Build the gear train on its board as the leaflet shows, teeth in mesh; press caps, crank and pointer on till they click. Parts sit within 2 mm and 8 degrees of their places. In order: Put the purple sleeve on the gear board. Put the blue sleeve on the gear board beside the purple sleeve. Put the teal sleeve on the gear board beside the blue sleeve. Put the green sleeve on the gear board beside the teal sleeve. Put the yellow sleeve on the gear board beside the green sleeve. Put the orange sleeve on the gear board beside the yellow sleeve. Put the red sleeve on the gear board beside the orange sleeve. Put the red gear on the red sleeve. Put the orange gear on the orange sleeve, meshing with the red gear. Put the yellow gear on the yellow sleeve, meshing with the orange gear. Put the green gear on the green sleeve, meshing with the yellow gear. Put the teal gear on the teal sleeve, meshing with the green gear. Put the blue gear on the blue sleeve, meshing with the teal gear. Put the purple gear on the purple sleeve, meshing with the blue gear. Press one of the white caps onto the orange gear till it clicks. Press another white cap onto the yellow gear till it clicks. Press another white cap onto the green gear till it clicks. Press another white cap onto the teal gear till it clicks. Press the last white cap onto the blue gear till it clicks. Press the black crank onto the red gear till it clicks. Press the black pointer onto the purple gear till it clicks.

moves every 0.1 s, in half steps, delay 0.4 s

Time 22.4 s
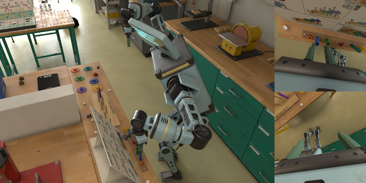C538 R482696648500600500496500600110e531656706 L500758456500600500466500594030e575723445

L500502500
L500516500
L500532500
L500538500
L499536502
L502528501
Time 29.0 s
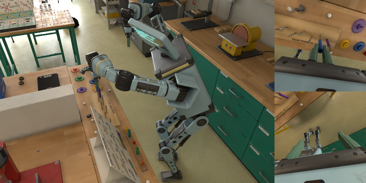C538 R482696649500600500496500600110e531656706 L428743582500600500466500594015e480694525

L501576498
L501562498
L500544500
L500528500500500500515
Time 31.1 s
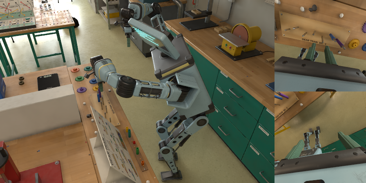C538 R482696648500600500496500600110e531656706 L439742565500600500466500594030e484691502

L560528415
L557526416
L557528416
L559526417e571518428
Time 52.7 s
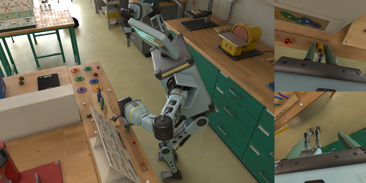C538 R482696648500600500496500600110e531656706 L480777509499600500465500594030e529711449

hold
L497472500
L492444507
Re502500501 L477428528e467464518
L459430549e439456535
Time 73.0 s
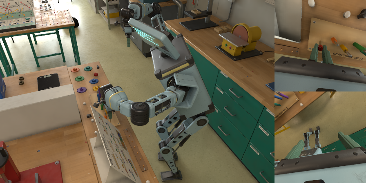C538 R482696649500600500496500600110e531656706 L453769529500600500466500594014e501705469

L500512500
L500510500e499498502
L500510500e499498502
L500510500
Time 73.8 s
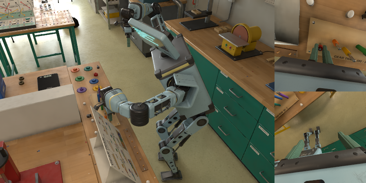C538 R482696649500600500496500600110e531656706 L453773529500600500466500594014e500707469

L500512500
L500512500
L500512500
L500510500
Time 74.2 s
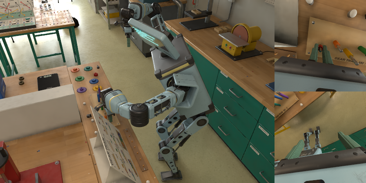C538 R482696649500600500496500600110e531656706 L453776529500600500466500594014e500708469

hold
hold
L500500500
hold
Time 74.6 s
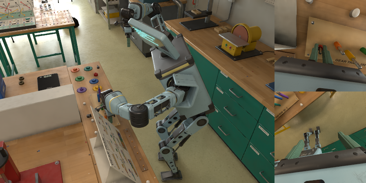C538 R482696648500600500496500600110e531656706 L453778529500600500466500594014e500709469

L500500500499500502515
hold
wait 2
L501494498
L501466498
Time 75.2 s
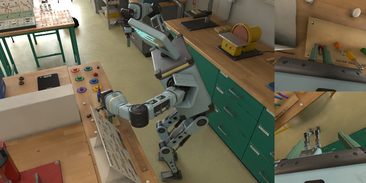C538 R482696648500600500496500600110e531656706 L453779529499600500466500594029e500709469

L505434496501500498530
L519414481e524462481
L536412465e545462466
L551420451e560468455
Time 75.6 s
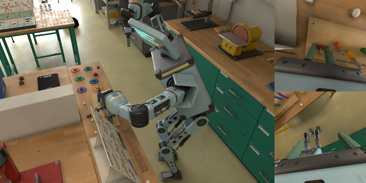C538 R482696648500600500496500600110e531656706 L453776529499600500466500594029e500708469

L560432442e570484449
L568442435e578494448
L571450431
L572456429
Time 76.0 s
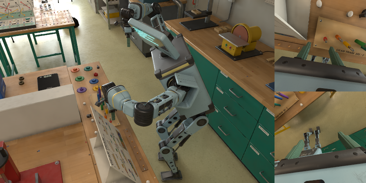C538 R482696649500600500496500600110e531656706 L460758522499600500466500594059e509701462

L575458429
L573462432
L569464434
L556468444
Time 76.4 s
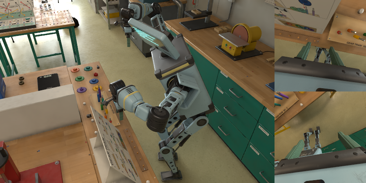C538 R482696649500600500496500600110e531656706 L474746508499600500466500594059e527701451

L544476458
L525488476
hold
hold
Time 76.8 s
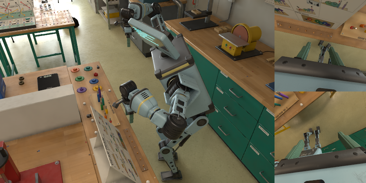C538 R482696648500600500496500600110e531656706 L489739494499600500466500594059e545706445

hold
B500500501
B504498509
B510494523
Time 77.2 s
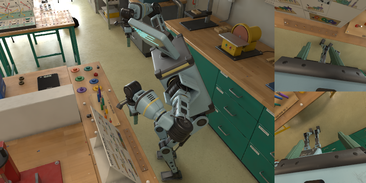C538 R482696649500600500496500600110e531656706 L492737491500600500466500594059e548708444

B517489540
B524486553
B528483563
B530482568
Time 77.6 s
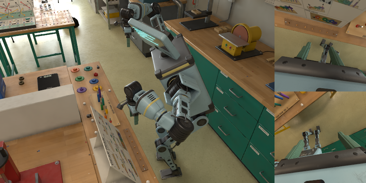C538 R480696647500600500494500600110e529656706 L493737490500600500464500593059e549707444

B531482570
B529484565
B526486558
B520488545
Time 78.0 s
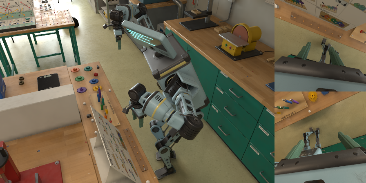C538 R458696635500600500475500597110e494656701 L500737483500600500447500585059e565707449

B513492532
L503498501 B506496515
hold
hold
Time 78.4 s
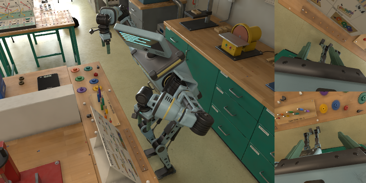C538 R440696619501600500458500591110e464656691 L508737477500600500433500574059e578707455

hold
hold
hold
E495500
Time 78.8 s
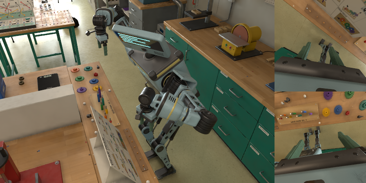C538 R438696617500600500456500590110e460656689 L510737476500600500431500572059e580707456

E477500
E447500
E413500
E383500
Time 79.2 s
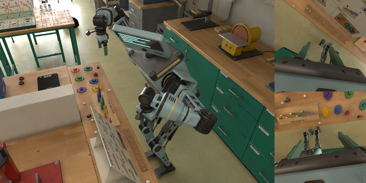C538 R438696617500600500456500590110e460656689 L510737476500600500431500572059e580707456

E364500
E358500
E367500
E388500
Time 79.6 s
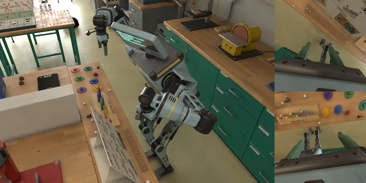C538 R438696617500600500456500590110e460656689 L510737476500600500431500572059e580707456

E420500
hold
hold
hold
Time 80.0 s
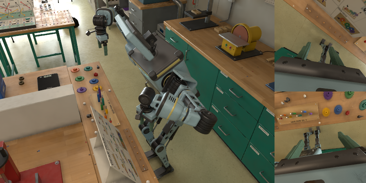C538 R438696617500600500456500590110e460656689 L510737476500600500431500572059e580707456

hold
hold
hold
hold
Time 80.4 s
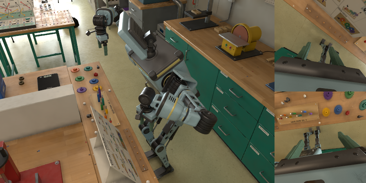C538 R438696617500600500456500590110e460656689 L510737476500600500431500572059e580707456

hold
R498500502
R494500508500502502500
R490500514500504502500
R486500520500506502500e512500514
R482500526500508504500e518500518
R480500532500508506500e520504522
R476502540500510506500e520508528
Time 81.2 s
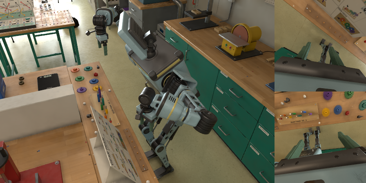C538 R437696618499600500457500590110e460657690 L510737476500600500431500572059e580707456

R472502546498510506500e522508530
R470504554498512506500e524512534
R472506558500514506500e524516536
R472510564500514506500e524518536
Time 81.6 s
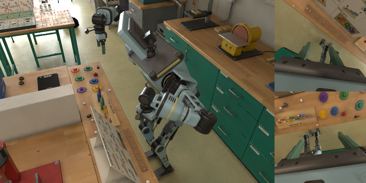C538 R433696624496600500462499593110e464658695 L510737476500600500431500572059e580708456

R472512568498514506500e528522540
R472516570498512504500e526524540
R474522574498512504500e526528540
R476526574498512504500e526534540
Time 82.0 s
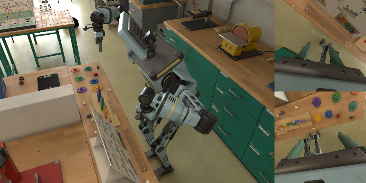C538 R427697636492600499471498596110e469661703 L510737476500600500431500572059e580707456

R478532574498512502500e522538538
R482538570498510500500e520540536
R484544568498508500500e518544536
R486550562498506498500e514548534
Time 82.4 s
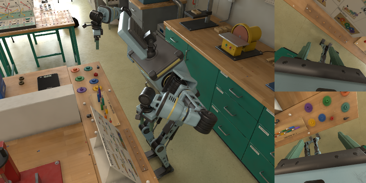C538 R421702651489599498480500598110e475668712 L510737476500600500431500572059e580707456

R486554556498506498500e510548530
R488558548498504496500
R490560540498500496500
R490564532498496496500e498554520
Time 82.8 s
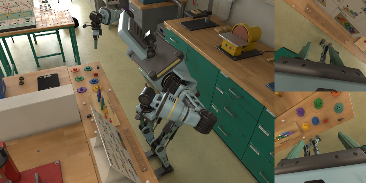C538 R417710666489599496487502599110e479678720 L510737476500600500431500572059e580707456

R490564524500496496500e492554516
R492564516500494496500e490552512
R492562510500492496500e490548510
R492560502500490496500e484546506
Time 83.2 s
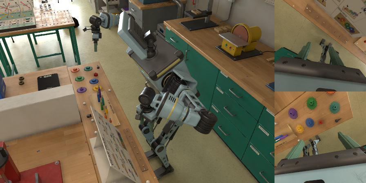C538 R415723676492599494488505599110e479689725 L510737476500600500431500572059e580707456

R492556496502488496500e480542502
R492554492502488496500e480538500
R492550488502488496500e480534498
R492544486502488498500e482530498
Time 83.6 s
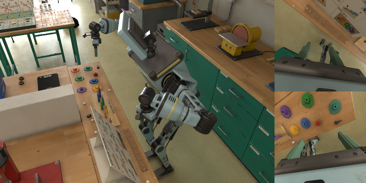C538 R413737679495600493483506598110e477699727 L510737476500600500431500572059e580707456

R494540486504488498500e478526494
R494534484504486500500e482524496
R494532484504488500500e480522494
R494526486504490500500e482518494
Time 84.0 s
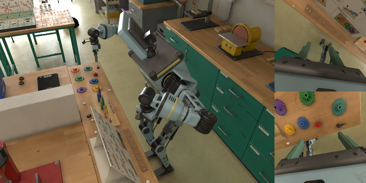C538 R412748677499600494474505597110e472707727 L510737476500600500431500572059e580707456

R494522488504490500500
R496518488502490500500
R496514490502492500500
R498512492502494500500
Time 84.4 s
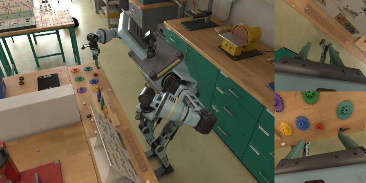C538 R411755674499600497466503594110e469710726 L510737476500600500431500572059e580707456

R498510494502496500500
hold
hold
hold
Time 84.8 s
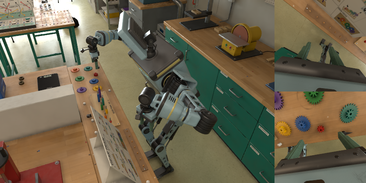C538 R409759672500600499459501591110e466712724 L510737476500600500431500572059e580707456

hold
R500526500500498500460
R500550500500498498460
R502556500500500498460
R500544500500500500460
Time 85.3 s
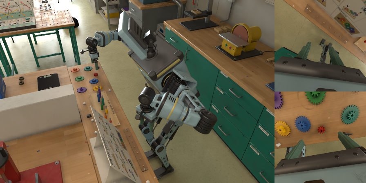C538 R409760671500600500458500591110e465713724 L510737476500600500431500572059e580707456

R500524500500500502471
hold
R500500500
hold
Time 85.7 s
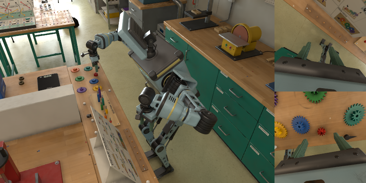C538 R409770671501600500458500591070e466713724 L510737476500600500431500572059e580707456

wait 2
R500488502500498500500
R498482506500496500500
R496512506500496500500
R498548502500494500500
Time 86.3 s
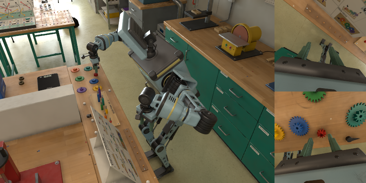C538 R409772671500600500457500591048e466713724 L510737476500600500431500572059e580707456

R498560502
R498552502500496500500
R500536500500496500500
R500522500
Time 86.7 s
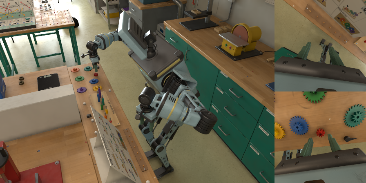C538 R409773672500600500455500589048e466713724 L510737476500600500431500572059e580707456

hold
hold
R500500500500500500474
hold
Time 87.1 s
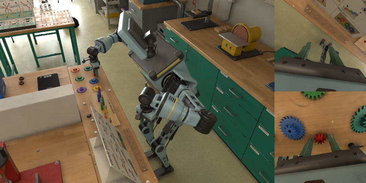C538 R409782672500600500452500588048e465714724 L510737476500600500431500572059e580707456

hold
hold
hold
hold
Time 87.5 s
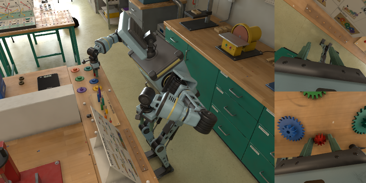C538 R409783672500600500452500588041e465714724 L510737476500600500431500572059e580707456

R502474500
R502444498
R502416498
R504402492
R510402470502498500500
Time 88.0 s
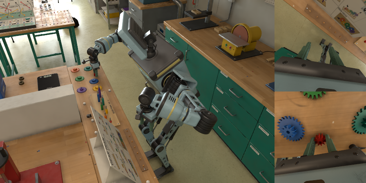C538 R409783672500600500452500588033e465714724 L510737476500600500431500572059e580707456

R516414446
R522432424500498498500
R528450410500496498500
R530468402
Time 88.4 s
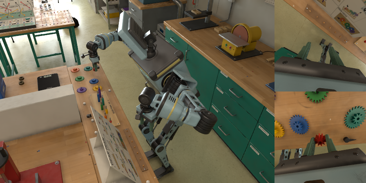C538 R409764671500600500452500588033e465713724 L510737476500600500431500572059e580707456

R532478396500496500500e426516440
R532486394
R532490394500496500500
R532494394e432500420
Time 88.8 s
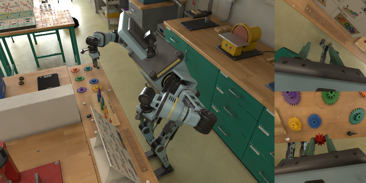C538 R415751654500600501450500587033e452717715 L510737476500600500431500572059e580707456

R532494396498496500500e444474426
R532494396498496500500e450458422
R532494394498496500500e454456414
R532496394498496498500e458466404
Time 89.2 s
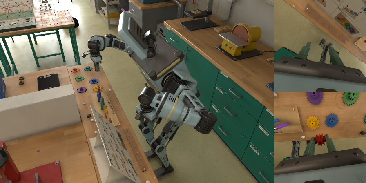C538 R422748631500600501448499585033e436719699 L510737476500600500431500572059e580707456

R532496394500496500500e462476398
R532496396500496500500e470474396
R532494394498496500500e480466398
R532492394498496500500e488470394
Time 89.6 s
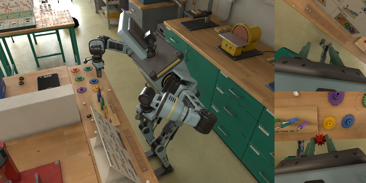C538 R428746608500600500446500584033e426710680 L510737476500600499431500572059e580707456

R532492396e494482394
R532498396500496500500e500490394
R532496394498496500500e508490394
R532496392498496500500e516492392
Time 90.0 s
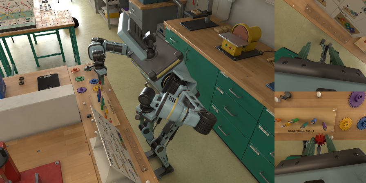C538 R435745586500600501443500582033e421704657 L510737476500600499431500572059e580707456

R532502394e522496398
R532510394498496500500e530496396
R530520398498496500500
R528538404498496500500
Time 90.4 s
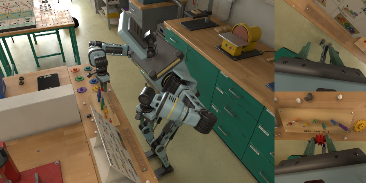C538 R442744563500600500441500581033e423702633 L510737476500600499431500572059e580707456

R524552414
R518566438
R510570464498498500500
R502560486
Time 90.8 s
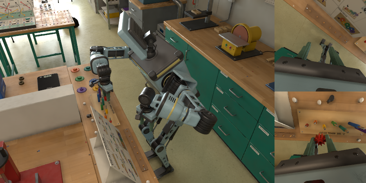C538 R449747541500600500439500580033e430703612 L510737476500600500431500572059e580708456

R500542496
R500520498
hold
hold
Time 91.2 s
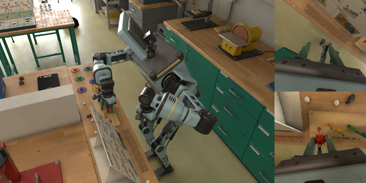C538 R453761529500600500438500579033e434710604 L510737476500600500431500572059e580708456

hold
R500502502
R500508500
R498512498502500500500
